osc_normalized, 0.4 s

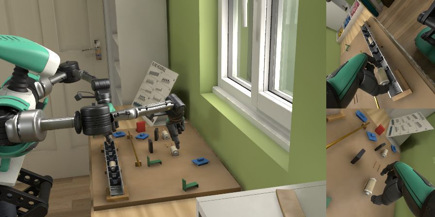R 697 -12 70, 17 0 -99, 0 100 0, 44, tips 15 6 125, 15 87 125, 6 44 74, -10 40 66, -21 39 60. L 429 78 88, 14 17 -98, -1 99 17, 34, tips 15 -13 124, 15 -78 125, 6 -45 62, -10 -43 56, -22 -42 50. Base. Camera 393 -1501 686, 16 94 -30, 98 -18 -4

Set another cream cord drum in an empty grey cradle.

[0.000, 0.000, 0.000, 0.000, 0.000, 0.000, 0.08, 0.000, 0.000, 0.000, 0.000, 0.000, 0.000, 0.000, 0.000, 0.000, 0.000, 0.000, 0.000, 0.000, 0.000, 0.000, -0.009, -0.007, -0.027, -0.005, -0.005, 0.000, 0.63, 0.000, 0.000, 0.000, 0.000, 0.000, 0.000, 0.000, 0.000, 0.000, 0.000, 0.000, 0.000, 0.000, 0.000, 0.000, 0.000, 0.000, 0.000]
